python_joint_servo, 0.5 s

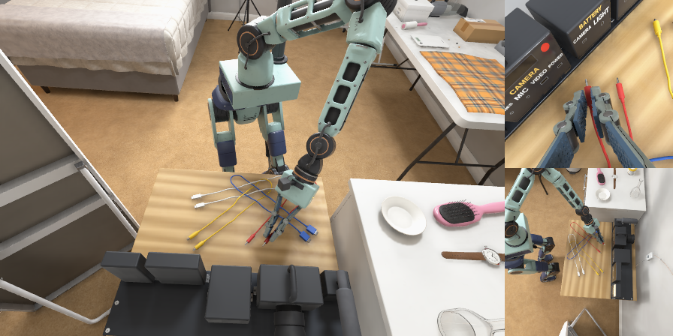R joints -37 54 -43 112 -22 6 90, 577 -128 82, 36 -52 -77, -82 -57 0, 9. Torso joints 331. Camera 807 -303 735, -57 24 -79, 32 95 6
arm.servo_j([-0.648, 0.949, -0.757, 1.961, -0.387, 0.113, 1.578])
arm.gripper.move(0.009)
torso.move(0.331)

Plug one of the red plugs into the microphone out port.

arm.servo_j([-0.783, 0.867, -0.778, 2.037, -0.509, -0.097, 1.402])
arm.gripper.move(0.000)
